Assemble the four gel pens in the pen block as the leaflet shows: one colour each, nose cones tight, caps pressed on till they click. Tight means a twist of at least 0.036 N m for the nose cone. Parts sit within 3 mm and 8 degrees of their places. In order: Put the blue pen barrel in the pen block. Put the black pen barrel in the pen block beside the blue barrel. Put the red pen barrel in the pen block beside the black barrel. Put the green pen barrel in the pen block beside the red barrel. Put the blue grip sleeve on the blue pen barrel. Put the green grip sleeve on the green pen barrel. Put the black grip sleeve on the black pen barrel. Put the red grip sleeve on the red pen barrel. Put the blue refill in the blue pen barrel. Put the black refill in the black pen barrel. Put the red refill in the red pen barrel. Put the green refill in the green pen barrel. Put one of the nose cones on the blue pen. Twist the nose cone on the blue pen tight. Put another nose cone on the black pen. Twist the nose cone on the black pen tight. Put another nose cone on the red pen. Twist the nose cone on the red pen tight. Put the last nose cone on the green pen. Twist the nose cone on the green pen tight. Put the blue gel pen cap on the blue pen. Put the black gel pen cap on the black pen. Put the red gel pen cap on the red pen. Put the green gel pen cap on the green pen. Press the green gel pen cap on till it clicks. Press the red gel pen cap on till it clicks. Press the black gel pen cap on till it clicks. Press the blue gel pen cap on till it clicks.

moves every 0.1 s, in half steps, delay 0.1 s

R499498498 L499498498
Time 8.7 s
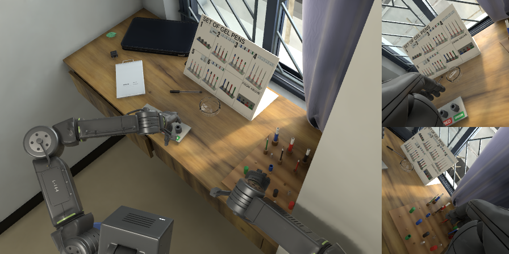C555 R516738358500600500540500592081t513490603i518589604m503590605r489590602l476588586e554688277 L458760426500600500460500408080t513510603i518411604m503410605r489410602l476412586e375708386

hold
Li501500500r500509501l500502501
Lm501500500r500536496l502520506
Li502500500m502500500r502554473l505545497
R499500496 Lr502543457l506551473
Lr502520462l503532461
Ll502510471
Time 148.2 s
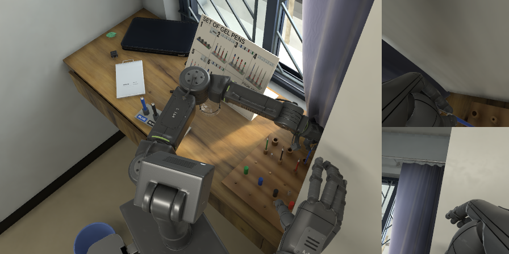C555 R526633312510542590558424529081t513490603i518589604m503590605r489590602l476588586e481676211 L568760408501600500401501489000t513470604i514454606m505464561r492466554l482467549e476710436

L380490574501478502500e376498533
L378494574500478500500e368500525
L377494572499478503500
L377494572499480503500
L377494572499480503500
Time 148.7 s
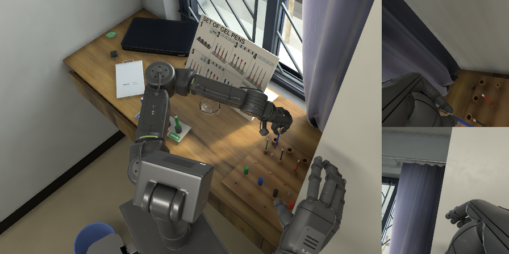C555 R526633312510542590558424529081t513490603i518589604m503590605r489590602l476588586e481676211 L544758423501600500404501474000t513470604i514454606m505464561r492466554l482467549e449711441

L378496574501478502500
L378494574501478502500
L378494574501478502500
L377494572500478500500
L377494572500478500500
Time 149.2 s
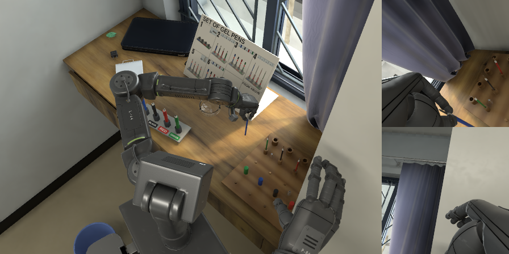C555 R526633312510542590558424529081t513490603i518589604m503590605r489590602l476588586e481676211 L519757439501600500409501459000t513470604i514454606m505464561r492466554l482467549e422716436

L377494572501478502500
L380494574501480502500
L380494574501480502500
L380494574501478502500e423530441
L380494574501478502500e432530442
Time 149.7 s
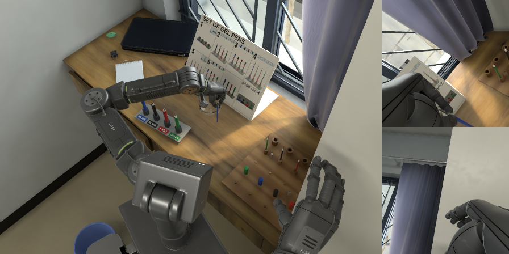C555 R525633312510542590558424529081t513490603i518589604m503590605r489590602l476588586e481676211 L496756453501600500415501447000t513470604i514454606m505464561r492466554l482467549e404721427

L382494573501478502500e442530445
L382494573500478500500e449524446
L382492573500478500500e457520452
L382492573501478502500e466516459
L382492573501480502500e472512465
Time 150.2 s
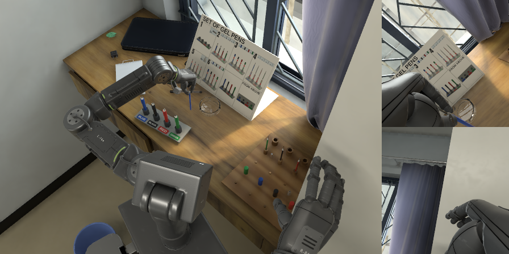C555 R525633312510542590558424529081t513490603i518589604m503590605r489590602l476588586e481676211 L468755470501600500425501433000t513470604i514454606m505464561r492466554l482467549e391727414

L382494573501480502500e479510471
L382494573501478502500e483506476
L381494571501478502500e488494485
L384494572501480502500e490482491
L384496572501482502500
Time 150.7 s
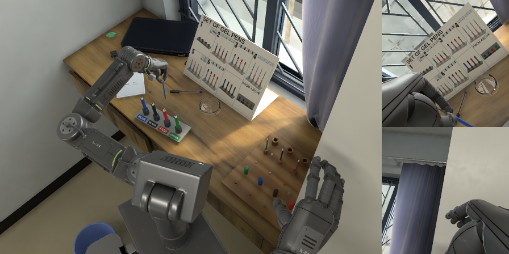C555 R525633312510542590558424529081t513490603i518589604m503590605r489590602l476588586e481675211 L443754486501600499436500423000t513470604i514454606m505464561r492466554l482467549e387728409

L387502571501484502500
L405520560
L426536548503494501500
L455544529
L480540514
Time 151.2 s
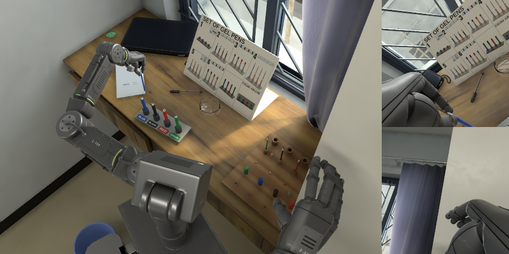C555 R525633312510542590558424529081t513490603i518589604m503590605r489590602l476588586e481676211 L424758498501600500442500419000t513470604i514454606m505464561r492466554l482467549e388727410

L495526504
L502512499
hold
hold
hold
hold
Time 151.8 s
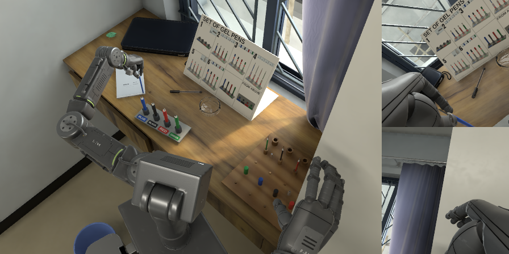C555 R525633312510542590558424529081t513490603i518589604m503590605r489590602l476588586e481676211 L423762498500600500442500419000t513470604i514454606m505464561r492466554l482467549e387727410

hold
L505498496
hold
L505498496
hold
hold
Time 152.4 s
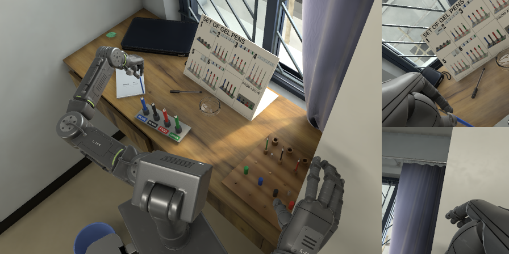C555 R525633312510542590558424529081t513490603i518589604m503590605r489590602l476588586e481676211 L423762498500600500442500419000t513470604i514454606m505464561r492466554l482467549e387727410

hold
L494502489503500497500
L484506480505500496500
L480508475507498495500
L482508479505498496500
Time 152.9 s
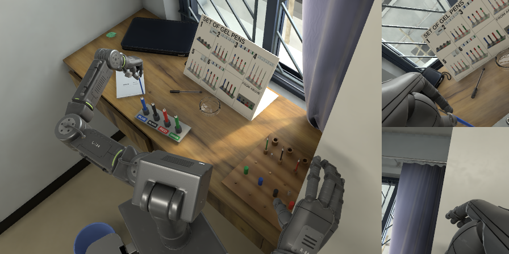C555 R525633312510542590558424529081t513490603i518589604m503590605r489590602l476588586e481676211 L422763496502600502442503419000t513470604i514454606m505464561r492466554l482467549e386728408

L491508486
L497508492
L501510497
L502514499
L502516499
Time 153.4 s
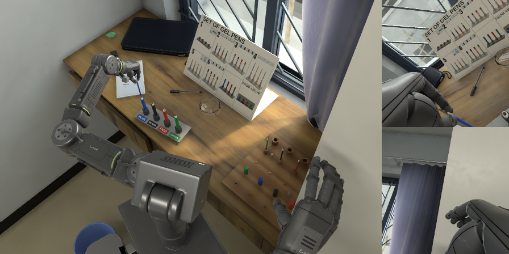C555 R525633312510542590558424529081t513490603i518589604m503590605r489590602l476588586e481676211 L420765494503600504443505418000t513470604i514454606m505464561r492466554l482467549e384730404

L501514497e502512499
L501508497
hold
hold
hold
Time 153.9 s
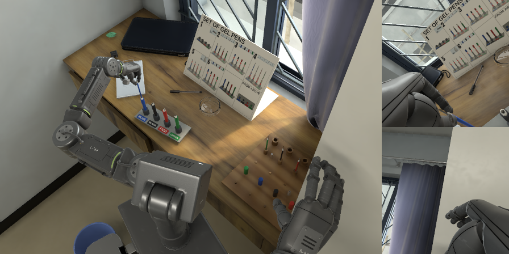C555 R525633312510542590558424529081t513490603i518589604m503590605r489590602l476588586e481676211 L420767494503600504443505418000t513470604i514454606m505464561r492466554l482467549e384731404

hold
L504514499
L504534499
L502564499
L501584497
L501590497
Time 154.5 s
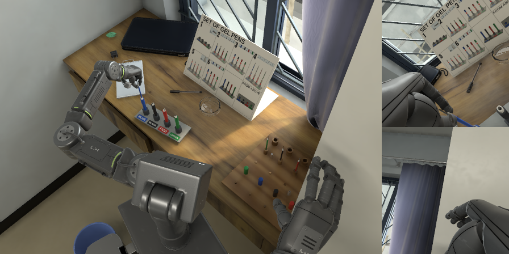C555 R525633312510542590558424529081t513490603i518589604m503590605r489590602l476588586e481676211 L420774495503600504443505418000t513470604i514454606m505464561r492466554l482467549e384732404

L501584497
L501564497
L501544497
L501524497
hold
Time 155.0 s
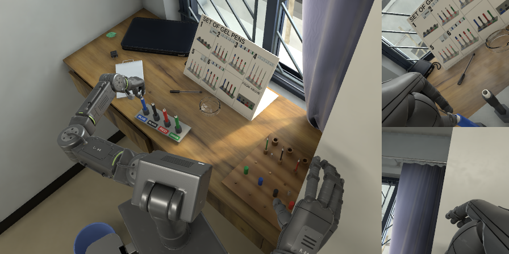C555 R525633312510542590558424529081t513490603i518589604m503590605r489590602l476588586e481676211 L420789494503600504443505418000t513470604i514454606m505464561r492466554l482467549e385737404

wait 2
L502498499
hold
Lt500499500i500501500
Lt501500500i500501500
Lt500501500i500499500
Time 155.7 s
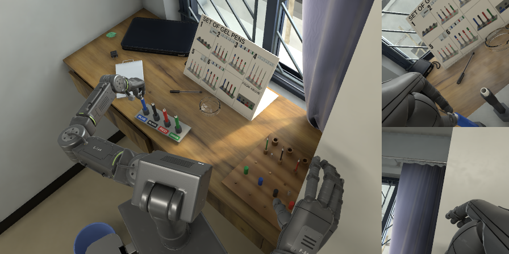C555 R525633312510542590558424529081t513490603i518589604m503590605r489590602l476588586e481676211 L420790494503600504443505418000t513470604i514454606m505464561r492466554l482467549e386737404

Lt500502500i500498500
Lt500503500i500497500
Lt500504500i500495500
Li499494500m500500501r500500501l500500501
hold
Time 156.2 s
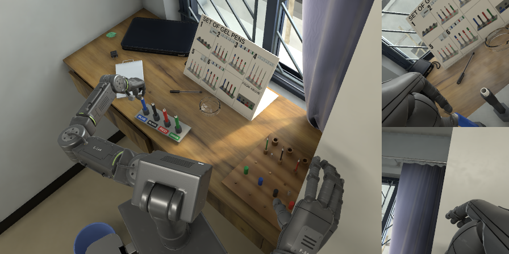C555 R525633312510542590558424529081t513490603i518589604m503590605r489590602l476588586e481676211 L420790494503600504443505418003t513473605i514451606m505464561r492466554l482467549e386737404

hold
hold
hold
hold
L502482499
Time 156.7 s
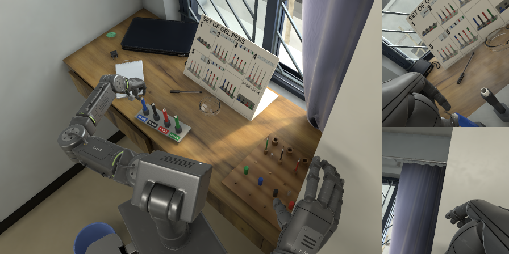C555 R525633312510542590558424529081t513490603i518589604m503590605r489590602l476588586e481676211 L420790494503600504443505418007t513475604i513447606m505464562r492466555l482467550e386737404

L504462499e497496497
L506442498
L512434493
L536440481500502500500
L564452466500506500500
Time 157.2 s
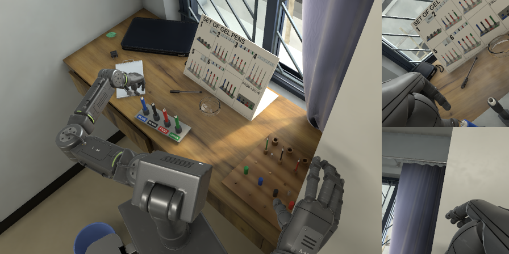C555 R525633312510542590558424529081t513490603i518589604m503590605r489590602l476588586e481676211 L421781494503600504443505418007t513475604i513447606m505464562r492466555l482467550e385735404

L593470451500510500500
L611484442500514500500e497492499
L622492438498516501500e503492508
L626494437498520501500e507496514
L626496437498520501500e513492523
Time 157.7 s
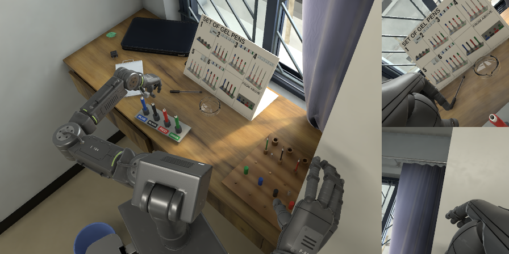C555 R525633312510542590558424529081t513490603i518589604m503590605r489590602l476588586e481676211 L441776484503600504436504423007t513475604i513447606m505464562r492466555l482467550e384732403

L625496435498520501500e517492530
L625496435497520499500e524490538
L625496435497522499500e528490543
L625496435498522501500e538488552
L625496435498520501500e545482558
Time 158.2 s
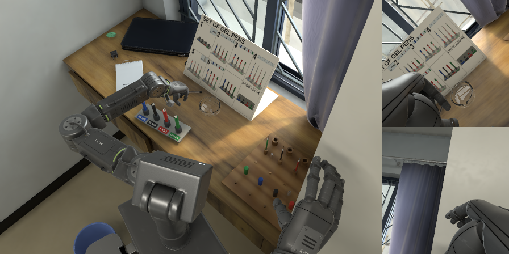C555 R525633312510542590558424529081t513490603i518589604m503590605r489590602l476588586e481676211 L467775471503600502426503433007t513475604i513447606m505464562r492466555l482467550e388730409

L625496435498520501500e552482562
L625498435498520501500
L623496436500520500500
L623496436500520500500
L623496436500522500500
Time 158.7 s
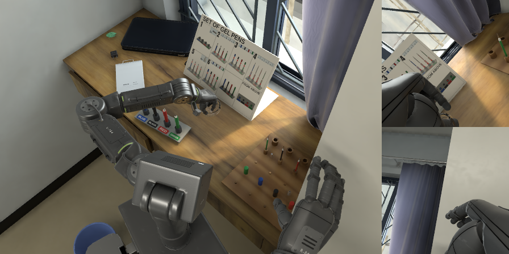C555 R525633312510542590558424529081t513490603i518589604m503590605r489590602l476588586e481676211 L493774458501600501417502445007t513475604i513447606m505464562r492466555l482467550e399726423

L623496436498522501500
L623496436498520501500
L623496436500520500500
L623496436500520500500
L623496434500520500500e629462534
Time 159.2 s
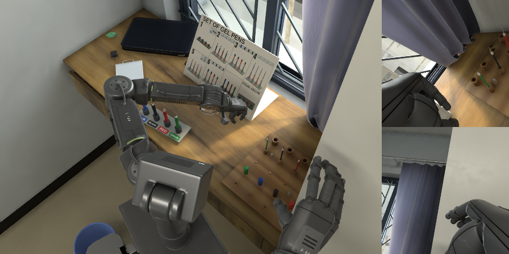C555 R525633312510542590558424529081t513490603i518589604m503590605r489590602l476588586e481676211 L521774443500600501409501459007t513475604i513447606m505464562r492466555l482467550e426717438

L623496434498520501500e630464525
L623496434500520500500e631464514
L622500436500518500500e636476504
L614508439500516500500e630486495
L596524448499512498500e607494491
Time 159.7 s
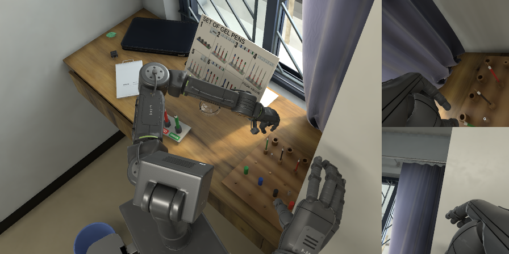C555 R526633312510542590558424529081t513490603i518589604m503590605r489590602l476588586e481676211 L547774430499600500404499472007t513475604i513447606m505464562r492466555l482467550e454710441

L572540459e585506488
L542544476e554514491
L519540489e528520496
L505524496
hold
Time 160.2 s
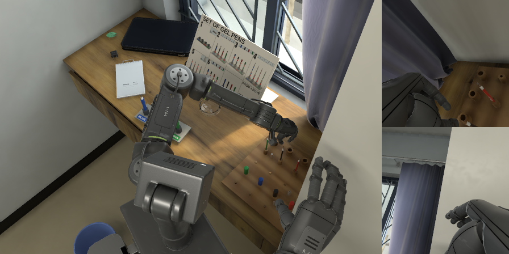C555 R526633312510542590558424529081t513490603i518589604m503590605r489590602l476588586e481676211 L557782425500600500403500475007t513475604i513447606m505464562r492466555l482467550e466712439

hold
hold
hold
hold
hold
L494498500
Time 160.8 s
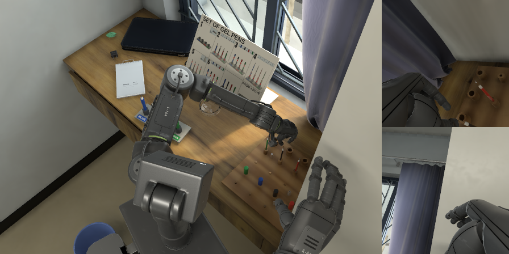C555 R526633312510542590558424529081t513490603i518589604m503590605r489590602l476588586e481676211 L557783425500600500403500475007t513475604i513447606m505464562r492466555l482467550e466713439

hold
hold
hold
hold
L497514497
L496528495
